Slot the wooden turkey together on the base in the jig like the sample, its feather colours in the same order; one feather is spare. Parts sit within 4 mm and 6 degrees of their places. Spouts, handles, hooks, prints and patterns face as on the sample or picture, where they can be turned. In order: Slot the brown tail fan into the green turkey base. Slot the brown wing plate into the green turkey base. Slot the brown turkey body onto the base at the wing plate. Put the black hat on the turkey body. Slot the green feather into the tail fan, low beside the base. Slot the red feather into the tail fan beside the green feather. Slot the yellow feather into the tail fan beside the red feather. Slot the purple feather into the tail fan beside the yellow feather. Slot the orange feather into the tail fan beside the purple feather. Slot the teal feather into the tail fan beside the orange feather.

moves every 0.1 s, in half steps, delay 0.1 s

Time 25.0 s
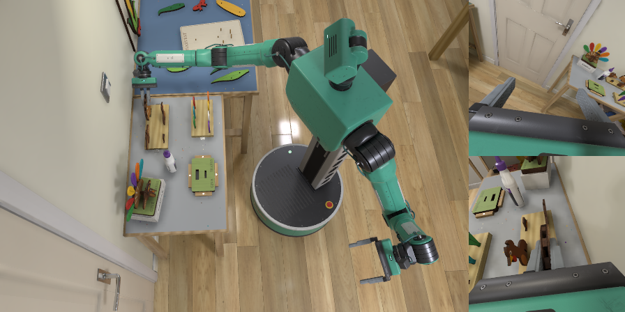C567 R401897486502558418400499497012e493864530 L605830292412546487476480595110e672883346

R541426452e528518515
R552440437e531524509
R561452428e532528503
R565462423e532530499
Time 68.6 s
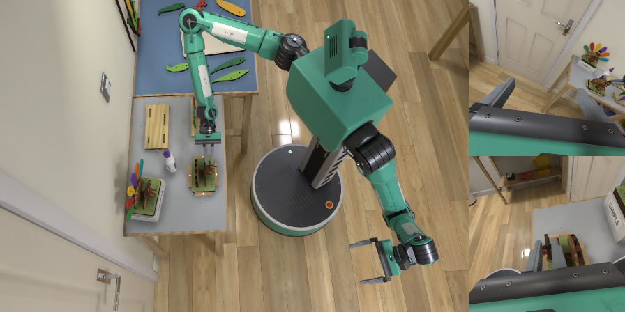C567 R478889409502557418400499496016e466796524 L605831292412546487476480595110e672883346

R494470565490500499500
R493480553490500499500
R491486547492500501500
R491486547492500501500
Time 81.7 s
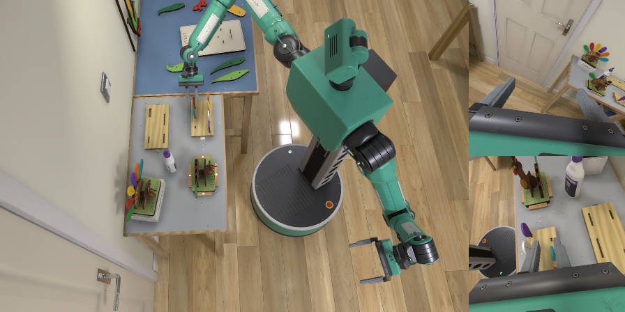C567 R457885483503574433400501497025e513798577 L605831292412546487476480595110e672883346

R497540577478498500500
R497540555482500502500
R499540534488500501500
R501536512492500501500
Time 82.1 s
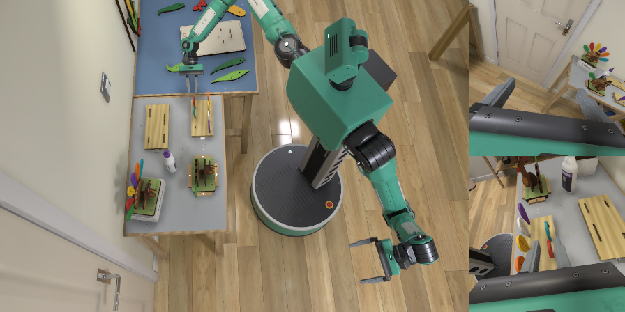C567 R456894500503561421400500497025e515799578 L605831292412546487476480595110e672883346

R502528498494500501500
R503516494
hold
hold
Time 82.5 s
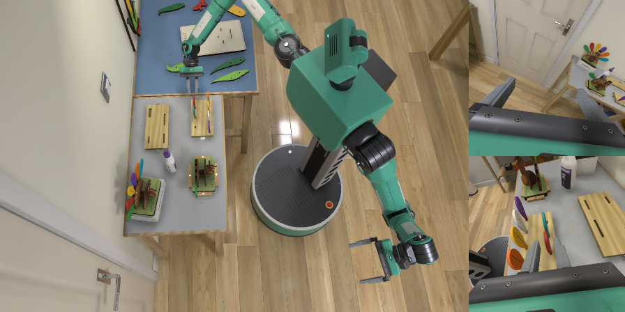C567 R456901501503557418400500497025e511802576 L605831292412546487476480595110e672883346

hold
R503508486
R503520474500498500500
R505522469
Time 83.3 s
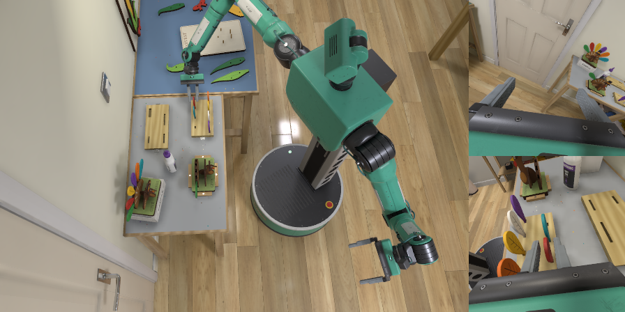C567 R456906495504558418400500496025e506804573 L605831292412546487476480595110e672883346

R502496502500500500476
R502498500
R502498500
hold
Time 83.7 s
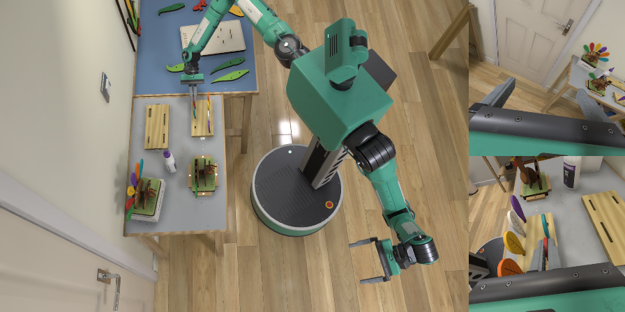C567 R456906495504558418400500496006e506804573 L605831292412546487476480595110e672883346

hold
hold
R502476500
R502452500
R504430496504500502500
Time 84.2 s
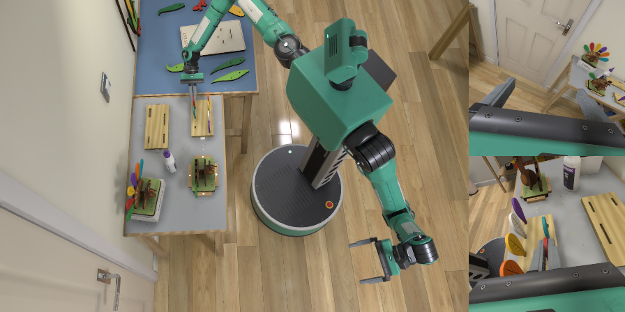C567 R456902495504558418400500496005e507804574 L604831292412546487476480595110e672883346

R505416489506500501500
R506410477510500499500
R506410461512500499500
R506420441512500501500
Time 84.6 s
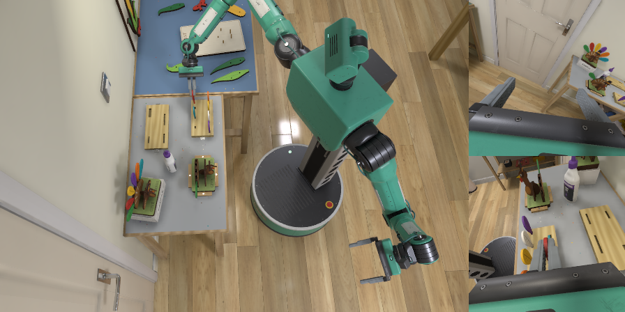C567 R457884491503563422400500496005e516798579 L605831292412546487476480595110e672883346

R507438425512500501500
R509456409514500501500
R509470403514500501500
R508482399514500501500
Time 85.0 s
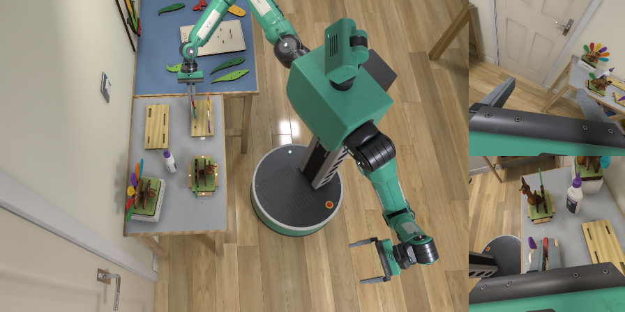C567 R458872473503570429400500496005e514797578 L605831292412546487476480595110e672883346

R510492397516500500500
R510496397518502500500
R508496397518502500500
R506494397516500502500e414534422
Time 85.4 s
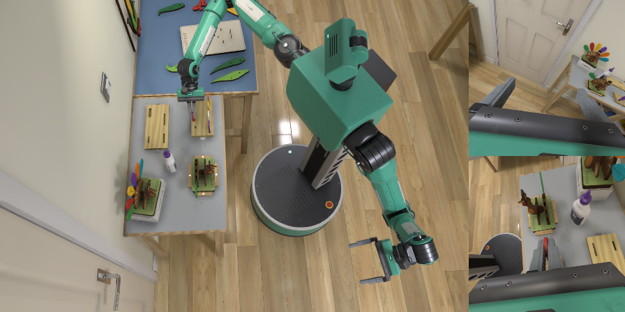C567 R460870450503579438400500496005e499806568 L605831292412546487476480595110e672883346

R508496399516500502500e415528410
R506496399518502502500
R506498399516502500500
R506500397516500500500
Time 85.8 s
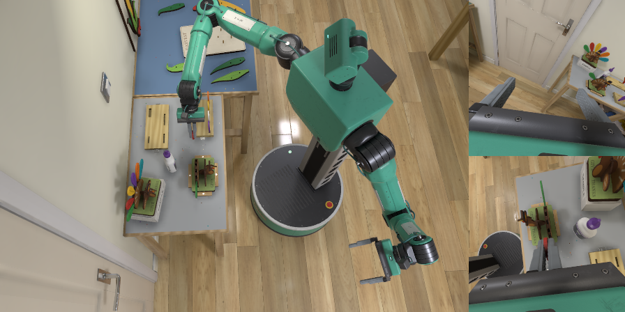C567 R461870424502587450400500496005e476815542 L605831292412546487476480595110e672883346

R506504399516500500500
R506512399514500503500
R506518401514500503500e458510376
R507526403514500501500e468508377
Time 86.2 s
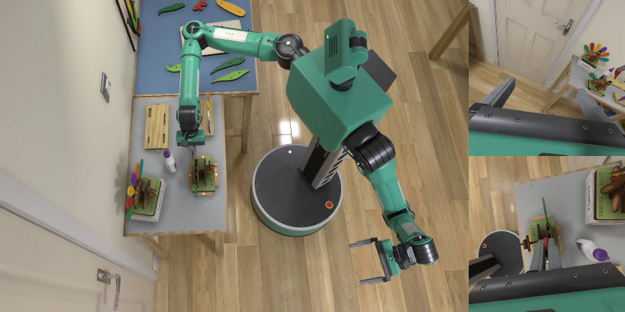C567 R462873401502592461400500496005e464818515 L605831292412546487476480595110e672883346

R507532407512500501500
R506538419510500501500
R504538435508500501500
R504536457504500502500
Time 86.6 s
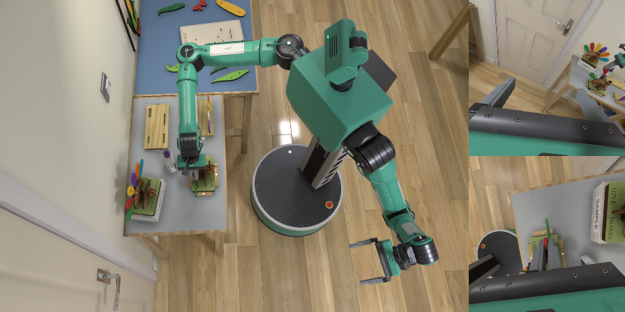C567 R463880383502595469400501495005e461821496 L605831292412546487476480595110e672883346

R502536476502500502500
R502532496
R501524508500500500500
R499512510
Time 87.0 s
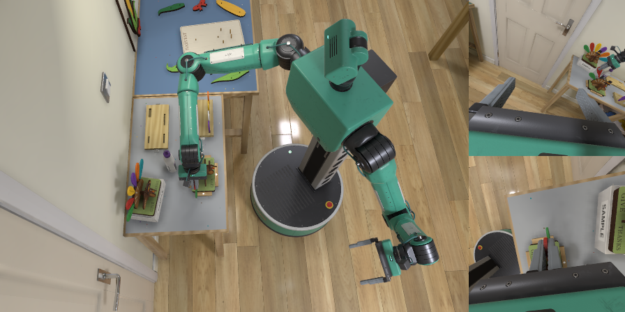C567 R463888379501596471400500495005e462825487 L605831292412546487476480595110e672883346

R501504506
hold
hold
hold
hold
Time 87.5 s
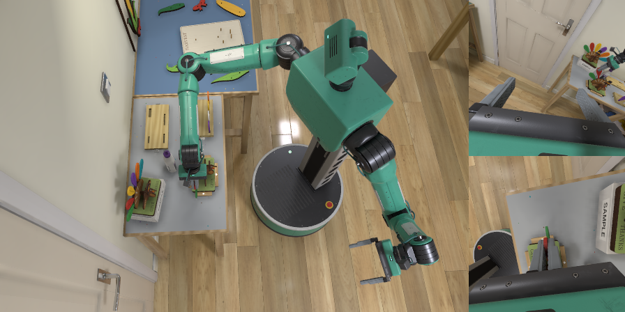C567 R463889379501596471400500495005e462826488 L605831292412546487476480595110e672883346

R501498506
hold
hold
hold
R499500506502502500500
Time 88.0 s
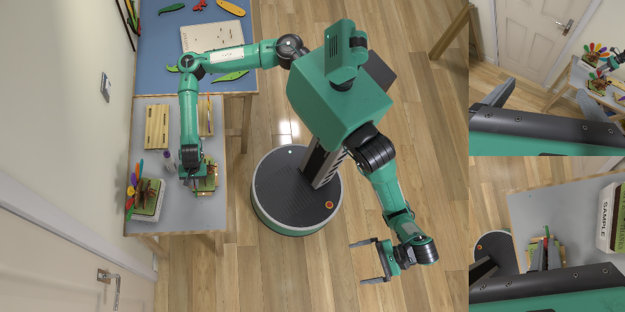C567 R463889380501596471400500495005e462825488 L605831292412546487476480595110e672883346

R499502508
R499504510
R501506510
R501508510
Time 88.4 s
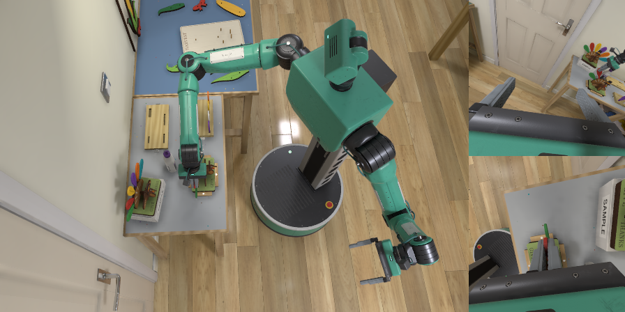C567 R463890381501596472400500496005e462826489 L605831292412546487476480595110e672883346

R501508510
R501508510
R501508510
R499506510
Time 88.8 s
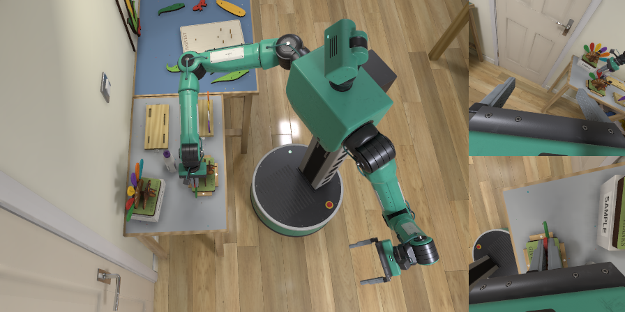C567 R463892382501596472400500496005e463827490 L605831292412546487476480595110e672883346

R499506510
R501508510
R501508510
R501508510
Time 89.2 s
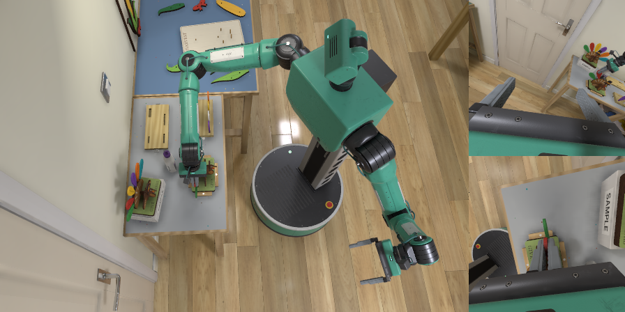C567 R463894384501596472400500496005e463827491 L605831292412546487476480595110e672883346

R501508510502500500500
R501508510
R501510512
R499514514
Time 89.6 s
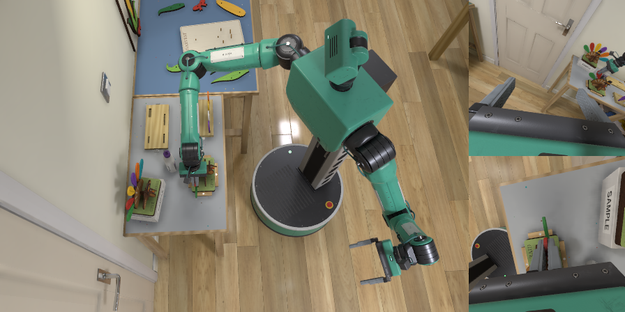C567 R463895384501596472400500496005e463828492 L605831291412546487476480595110e672883346

R500518516504502500500
R500522516
hold
hold
R501510510502500498500
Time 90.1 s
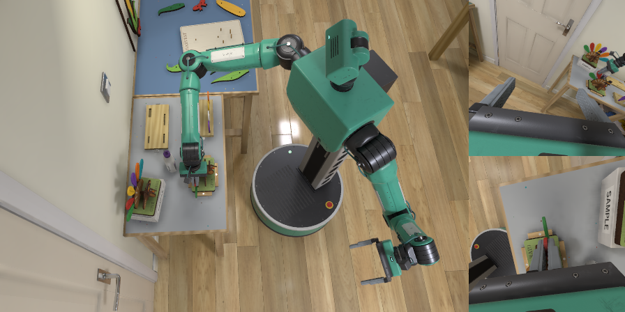C567 R463895384500596472400499497005e463828493 L605831291412546487476480595110e672883347

R500498504502500498511
R502496502502500500500
hold
hold
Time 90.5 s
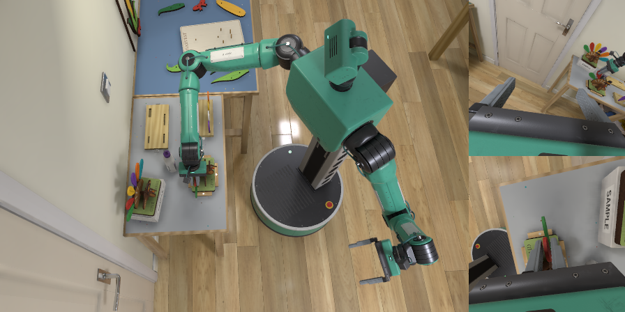C567 R463895385501596472400500497016e463828493 L604831292412546487476480595110e671883346

R502494502
R501478508
R499458514
R501450526498500500500e495472527
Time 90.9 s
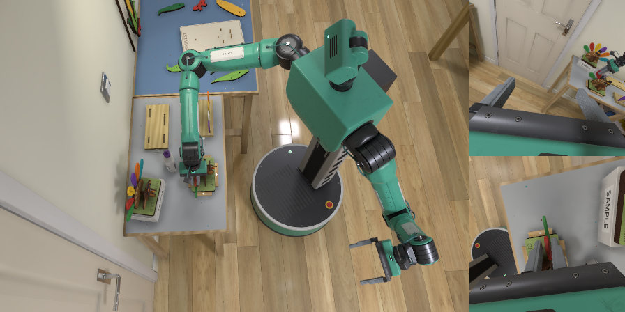C567 R463893385501596473400500497016e463827493 L605831292412546487476480595110e672883346

R502452540496500500500e496470545
R504460558494500499500
R505468572494500499500
R506476586492500499500
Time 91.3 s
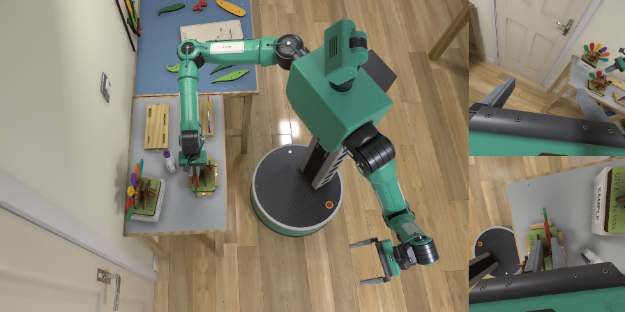C567 R463883393501595470400500497016e462821503 L605831292412546487476480595110e672883346

R507478596490500499509
R508482600488500499500
R510486600488500499500
R510490598488500499500
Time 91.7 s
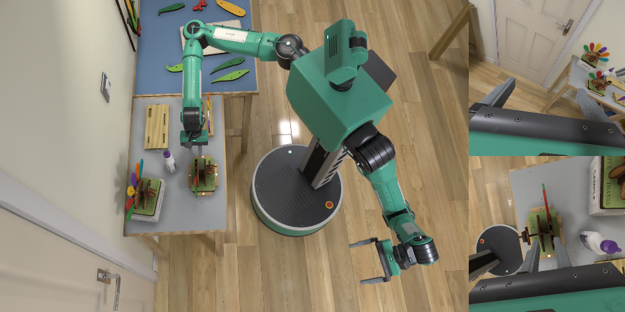C567 R464878413501593463400500497025e468818527 L605831292412546487476480595110e672883346

R510494598488500499500
R510496598486500497500
R510496600486498497500
R510500600486498499500
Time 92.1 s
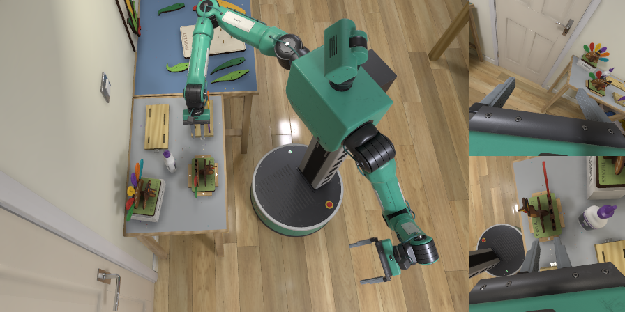C567 R466876438502588452400500497025e487812557 L605831292412546487476480595110e672883346

R510504598486500499500
R512506597488500499500
R511510595488500499500
R511514595486500499500
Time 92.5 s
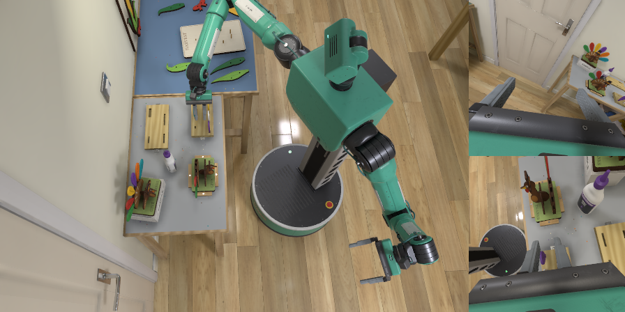C567 R468878460502582443400500496025e506802573 L605831292412546487476480595110e672883346

R511518595486500499500
R513526593488500499500e565470532
R515534589488498499500e557484525
R514542581488498499500
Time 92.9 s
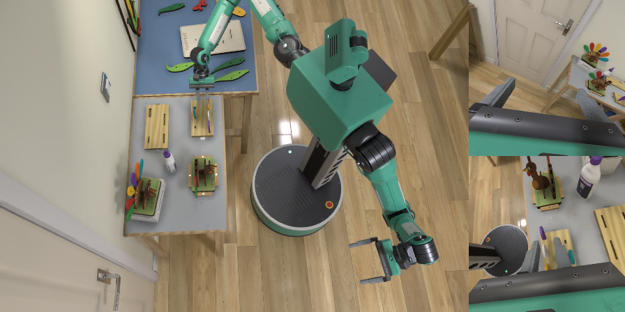C567 R470882478502577436400500497025e518796579 L605831292412546487476480595110e672883346

R515550571490500499500
R511550551494500501500
R509548531496498500500
R509542509496498500500
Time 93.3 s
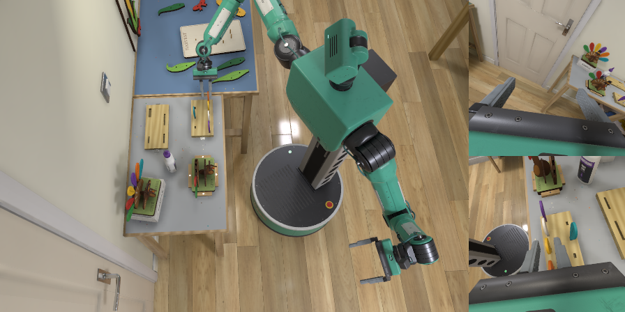C567 R473894495502572431400500497025e524796582 L605831292412546487476480595110e672883346

R506532495
R504516496
hold
hold
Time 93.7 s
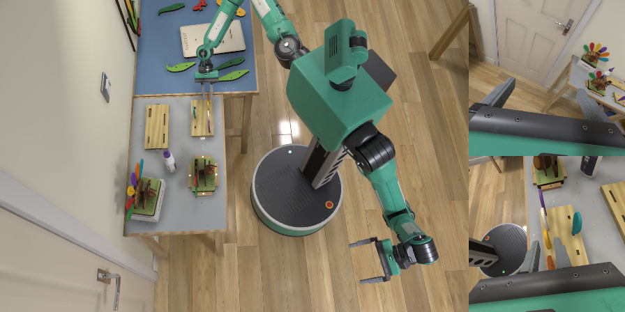C567 R474900495503571430400500496025e521797581 L605831292412546487476480595110e672883346

hold
hold
hold
R502498498
R502498496
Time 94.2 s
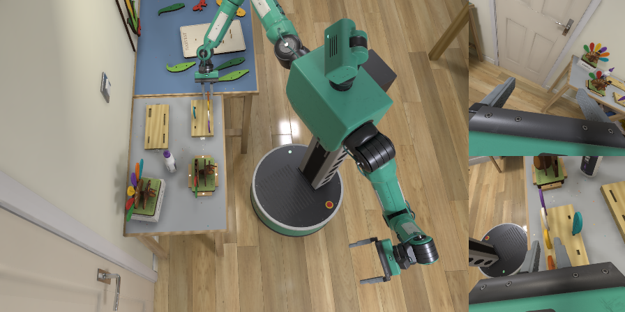C567 R474900495503571430400500496025e521797581 L605831292412546487476480595110e672883346

hold
hold
hold
R503512488
R504526476500500502500
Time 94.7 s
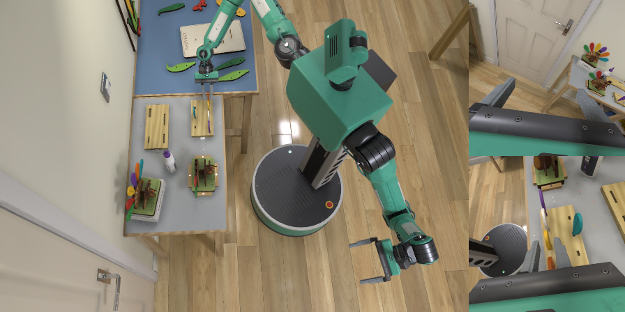C567 R474900494503571430400500496025e521797581 L605831292412546487476480595110e672883346

R501530474
R502524478
R503512486
hold
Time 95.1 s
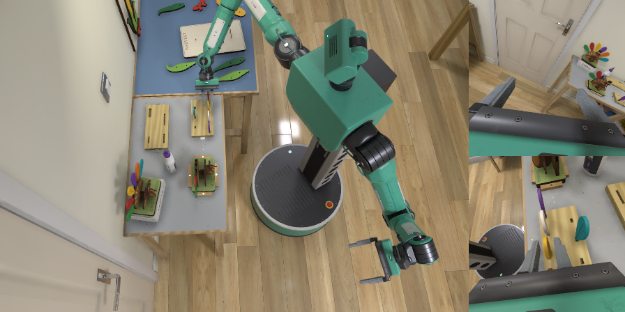C567 R474906489502571430400499496025e515801578 L605831292412546487476480595110e672883346

hold
R502498502500500500475
hold
hold
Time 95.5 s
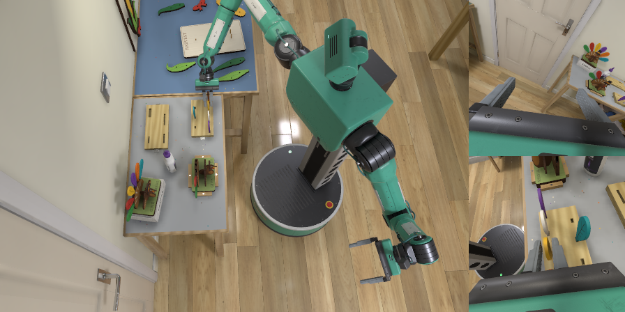C567 R474906489502571430400499496007e514801578 L605831292412546487476480595110e672883346

hold
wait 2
R502478500
R502454500
R504434498
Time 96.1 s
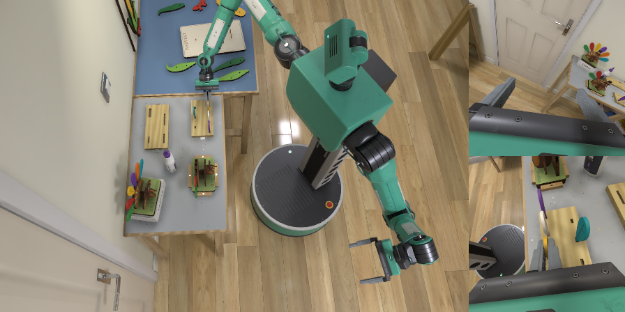C567 R474903488503571430400500496006e517799579 L605831292412546487476480595110e672883346

R503420494502500500500
R500410482504500500500e538480514
R497406466504500500500
R495414448504500502500
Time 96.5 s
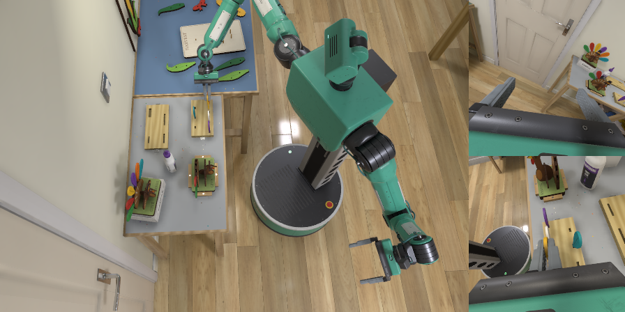C567 R474885486502573431400500496006e524794582 L605831292412546487476480595110e672883346

R493430432504500500500
R490448417506500499500
R489464407506500499500
R488478401506500499500
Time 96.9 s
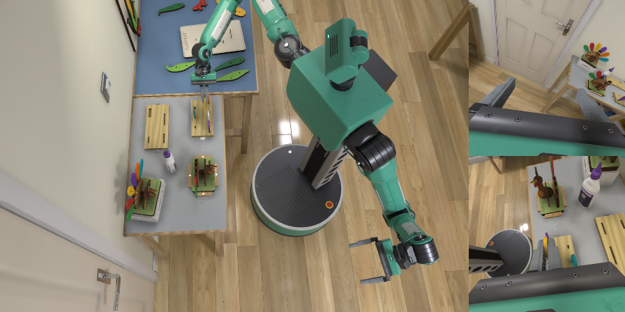C567 R472871469503576435400500496006e514797578 L605831292412546487476480595110e672883346

R488486399506502501500
R490490400506502501500
R490490400504500502500
R490488400504500502500e416538424
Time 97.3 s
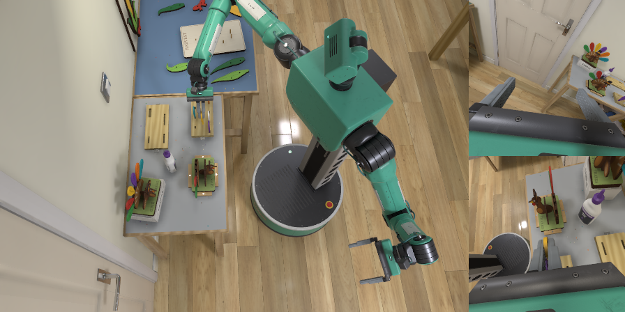C567 R469869449502578438400500496006e500805569 L605831292412546487476480595110e672883346

R490486398506502499500e415530412
R490486398506502499500
R490488400506500501500
R490496400506500501500
